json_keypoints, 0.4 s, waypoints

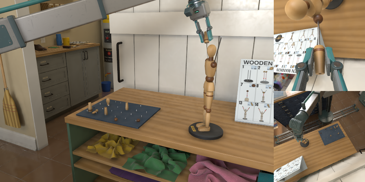R 782 -667 383, 9 -30 -95, 15 95 -29, 19. Base. Camera -230 -880 474, 84 45 -30, 46 -89 -2
{"arm": {"points": [771.5, -630.6, 496.7, 779.5, -685.4, 388.4, 785.3, -648.6, 377.2]}, "base": [0.0, 0.0, 0.000]}

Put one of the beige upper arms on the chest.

{"arm": {"points": [746.5, -643.7, 444.3, 755.9, -689.5, 333.4, 758.9, -670.6, 327.6]}, "base": [0.0, -0.1, 0.000]}
